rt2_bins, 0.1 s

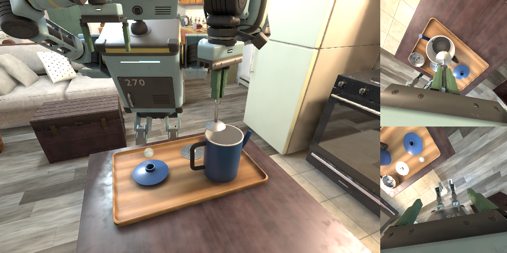R 362 -43 1246, 0 0 -100, 0 -100 0, 110. L 564 292 1168, 0 -1 -100, 68 -73 1, 9. Base. Camera 1040 225 1358, -85 -1 -52, -1 100 0

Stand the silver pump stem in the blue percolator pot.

0 128 128 128 128 128 128 0 128 132 124 128 128 136 255 128 128 128
